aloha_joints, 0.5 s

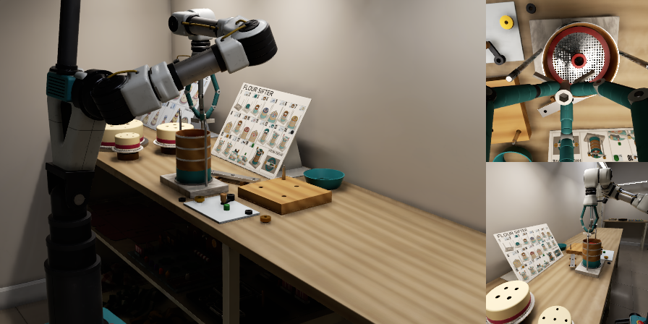R joints 124 36 -87 127 117 -92 40, 447 -49 238, 1 0 -100, 63 78 1, 13, tips 0 -16 198, 9 5 198, -12 6 198. Torso joints 248. Base. Camera -807 -1788 674, 61 75 -26, 78 -63 0
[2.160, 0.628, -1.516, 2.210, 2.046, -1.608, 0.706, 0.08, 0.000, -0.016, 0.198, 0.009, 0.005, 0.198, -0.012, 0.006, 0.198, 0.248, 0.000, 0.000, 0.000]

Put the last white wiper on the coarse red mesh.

[2.129, 0.585, -1.521, 2.271, 2.018, -1.554, 0.763, 0.00, 0.000, 0.001, 0.192, -0.005, -0.005, 0.191, 0.005, -0.009, 0.190, 0.248, 0.000, 0.000, 0.000]
